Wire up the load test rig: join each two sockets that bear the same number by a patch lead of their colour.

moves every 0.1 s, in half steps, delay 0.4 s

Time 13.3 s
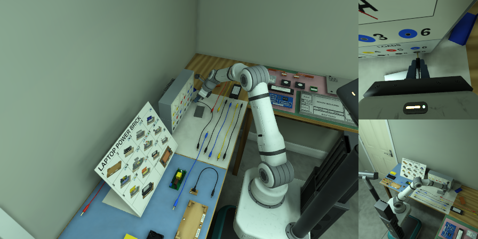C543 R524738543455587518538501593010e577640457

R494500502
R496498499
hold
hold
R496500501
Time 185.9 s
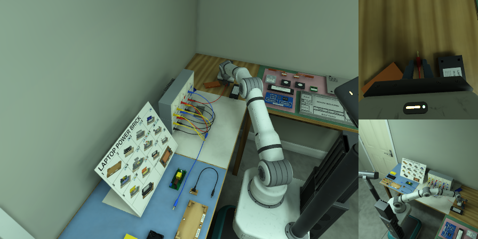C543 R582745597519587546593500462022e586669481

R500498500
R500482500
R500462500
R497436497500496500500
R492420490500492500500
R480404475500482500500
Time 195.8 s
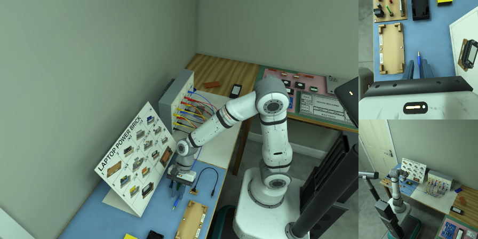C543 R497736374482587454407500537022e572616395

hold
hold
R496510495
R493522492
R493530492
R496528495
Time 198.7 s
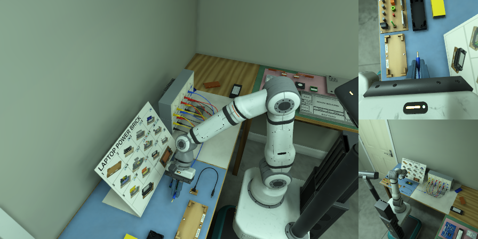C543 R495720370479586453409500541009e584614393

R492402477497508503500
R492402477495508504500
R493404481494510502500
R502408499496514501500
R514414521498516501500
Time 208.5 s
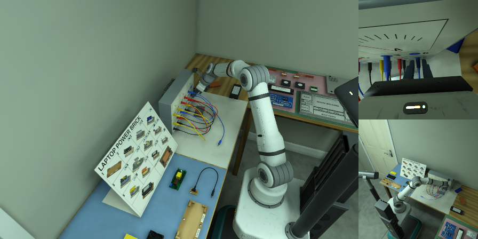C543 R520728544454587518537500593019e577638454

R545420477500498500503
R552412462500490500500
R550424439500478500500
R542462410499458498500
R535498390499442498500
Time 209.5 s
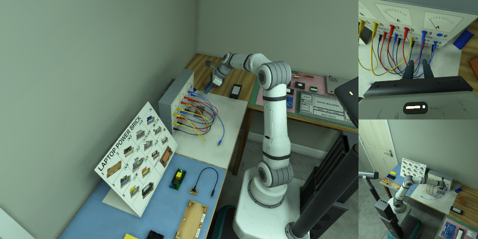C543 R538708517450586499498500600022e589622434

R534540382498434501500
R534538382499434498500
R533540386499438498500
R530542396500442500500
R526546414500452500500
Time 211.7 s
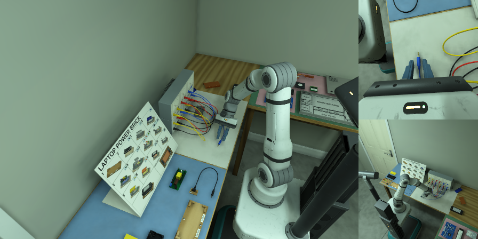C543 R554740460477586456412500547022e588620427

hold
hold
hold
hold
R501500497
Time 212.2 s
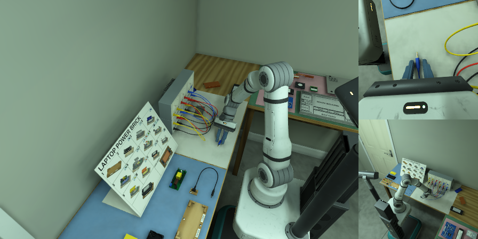C543 R553744459476586456412500548019e587621430

R501486497
R502464499
R503436509502504499500
R510420522500510500500
R524418549500524500500
R538426578500538500500
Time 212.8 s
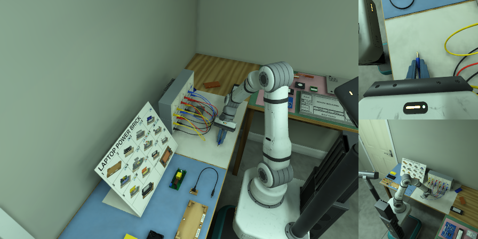C543 R553742459476586456412500548009e588620427

R546432594498548501500
R548436599498552501500
R546440605500554500500
R539442609502556499500
R522446615502562499500
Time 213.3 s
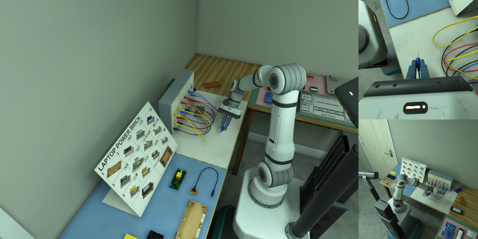C543 R558724469469587461422500562009e593617420

R505450619500566500500
R485458622500570500500
R469466620502570499500
R444478609502564499500
R420490597503556501500
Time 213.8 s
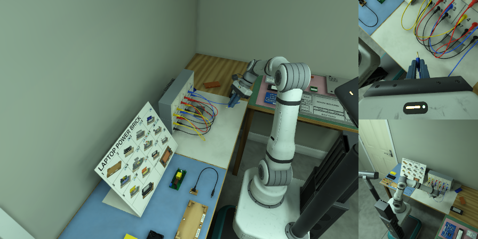C543 R568706501452587484469500595009e599618426

R398508577503542501500
R386520556502528499500
R385528541500518500500
R396534535501512502500
R422544526503506501500
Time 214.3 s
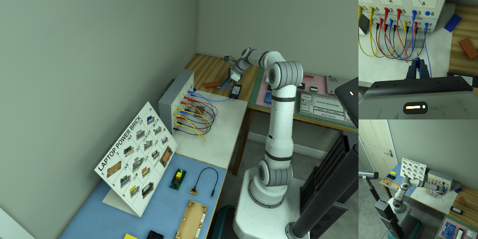C543 R558700528451587510521500598009e596621433

R449548516
R467536510500500500500
R477520506
R488506502
hold
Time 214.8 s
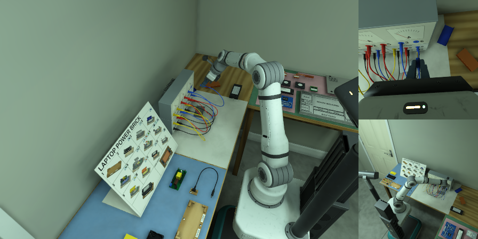C543 R530709540454587519538500593009e583629445

hold
hold
hold
R498500501
R494500502501502502500
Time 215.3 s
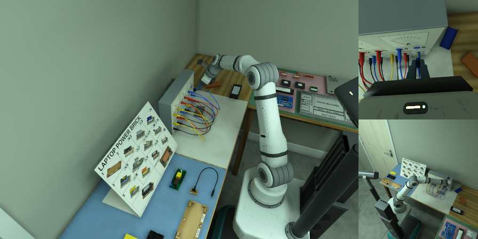C543 R526713541454587519538500593009e582631447

R491500503501502504500
R491498503
R491498503
R489500504
R489500504
R489500504
R492498503
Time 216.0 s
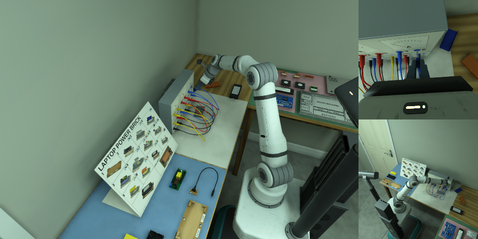C543 R525713541452586519538500592009e581631447

hold
hold
R489498504
R481498507
R476498509
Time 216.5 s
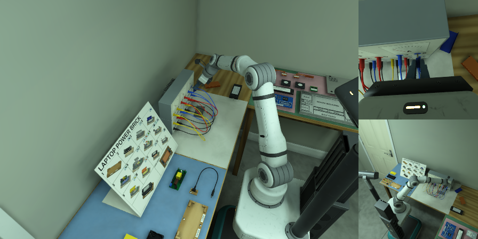C543 R522713542453586519538500592009e580632448

R476498509
hold
hold
R492498503
R498498501
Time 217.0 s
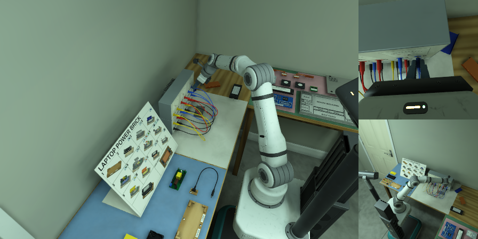C543 R520713543454587519538501592009e579633449

R500498500
hold
hold
R500498500501500502512
hold
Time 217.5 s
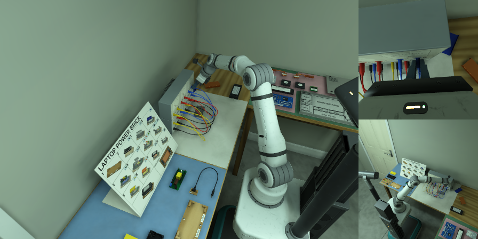C543 R520713543453586519538500592009e579633449

hold
hold
R500500500
hold
R504492499
R512476493
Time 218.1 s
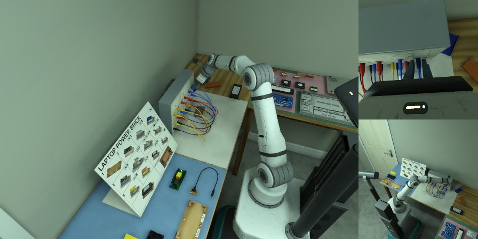C543 R520713543452586519538500592021e579633449

R526456478500500500538
R542440457
R550434431499500498500
R548442404
R546452390
R548456385
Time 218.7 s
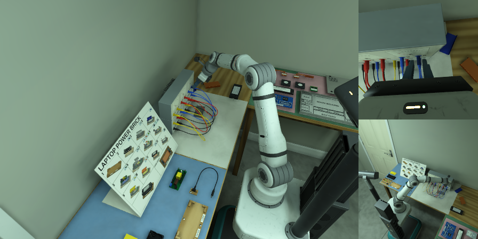C543 R522708541452586519538500592021e581631446

R547458389499498498500
R543460395
R535468413
R524478438
R513488466
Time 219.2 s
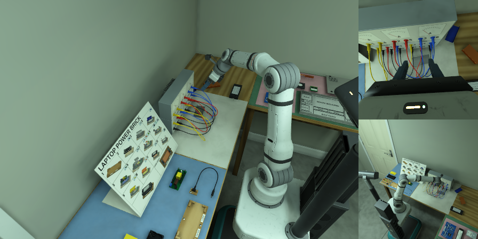C543 R537692514453586520538500592059e593615414

R505496485
hold
hold
hold
hold
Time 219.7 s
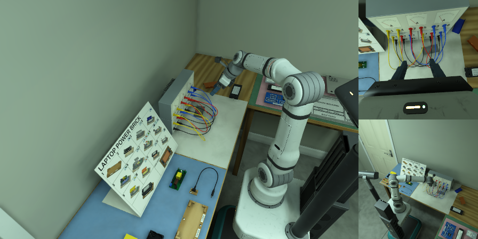C543 R543686498453586519538500593059e598613400

hold
hold
hold
hold
hold
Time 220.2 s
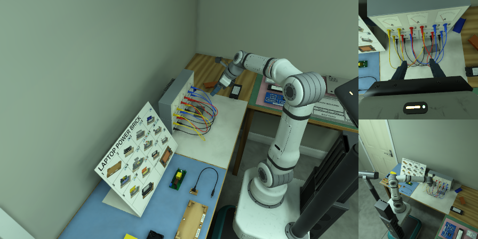C543 R544686497453586519538500593059e598613399

hold
hold
hold
hold
hold
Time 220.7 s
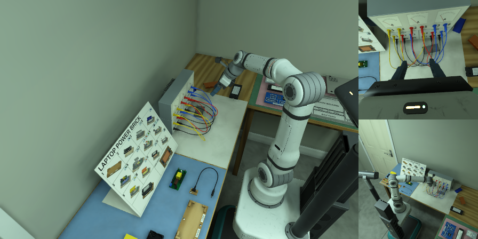C543 R544686497453586519538500593059e598613399

done
